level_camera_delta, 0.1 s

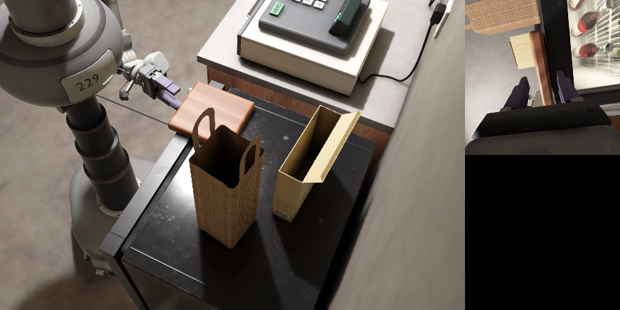R -157 1039 847, 77 0 -64, 0 100 0, 56. Camera 1934, 1 85 53, 100 -1 0

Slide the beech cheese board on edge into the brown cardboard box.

R505500496500500500500
